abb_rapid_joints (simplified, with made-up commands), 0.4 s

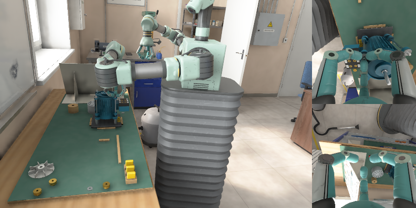R joints 123 80 -97 123 -124 138 90, 328 -408 316, 0 0 -100, 13 99 0, 28, tips 0 -22 133, 19 11 133, -19 11 133. L joints 82 17 -79 107 -139 125 85, 439 22 184, 0 0 -100, 76 65 0, 12, tips 0 14 133, 12 -6 133, -12 -7 133. Torso joints 449. Base. Camera 176 1104 576, 4 -93 -36, -100 -7 6
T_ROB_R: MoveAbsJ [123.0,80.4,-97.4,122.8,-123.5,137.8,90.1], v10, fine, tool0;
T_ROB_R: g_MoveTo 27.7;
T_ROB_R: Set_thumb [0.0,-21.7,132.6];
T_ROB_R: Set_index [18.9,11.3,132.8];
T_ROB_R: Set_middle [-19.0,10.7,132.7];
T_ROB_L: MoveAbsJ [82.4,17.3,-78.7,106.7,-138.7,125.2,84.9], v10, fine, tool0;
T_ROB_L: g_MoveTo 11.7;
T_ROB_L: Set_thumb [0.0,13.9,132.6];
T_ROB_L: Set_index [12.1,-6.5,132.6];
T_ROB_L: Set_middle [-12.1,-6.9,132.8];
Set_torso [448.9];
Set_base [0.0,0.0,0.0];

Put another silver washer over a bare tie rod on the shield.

T_ROB_R: g_MoveTo 27.5;
T_ROB_R: Set_thumb [0.0,-21.7,133.1];
T_ROB_R: Set_index [18.7,11.3,132.9];
T_ROB_R: Set_middle [-18.8,10.7,132.7];
T_ROB_L: MoveAbsJ [81.7,17.3,-79.1,106.7,-139.2,124.5,85.1], v20, fine, tool0;
T_ROB_L: g_MoveTo 0.0;
T_ROB_L: Set_thumb [0.0,10.4,130.5];
T_ROB_L: Set_index [6.9,-3.8,129.5];
T_ROB_L: Set_middle [-7.2,-4.1,129.6];
